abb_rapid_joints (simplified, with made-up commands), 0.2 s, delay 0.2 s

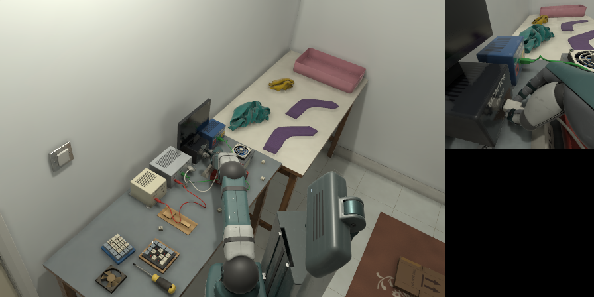R joints 91 69 64 -7 60, 88 -799 46, 51 -47 -72, -70 -72 -3, 6, tips 17 32 124, 15 60 125, 7 45 63. Torso joints 617. Base. Camera 278 588 1388, -14 -72 -68, -99 9 10
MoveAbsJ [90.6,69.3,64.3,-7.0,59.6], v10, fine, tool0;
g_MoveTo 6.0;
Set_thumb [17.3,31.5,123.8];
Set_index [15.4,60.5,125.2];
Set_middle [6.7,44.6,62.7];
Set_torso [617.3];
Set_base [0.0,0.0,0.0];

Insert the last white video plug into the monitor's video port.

MoveAbsJ [90.3,70.6,61.9,-6.4,60.3], v50, fine, tool0;
g_MoveTo 0.0;
Set_thumb [21.8,63.8,110.1];
Set_index [21.7,29.3,110.1];
Set_middle [6.7,44.6,62.8];
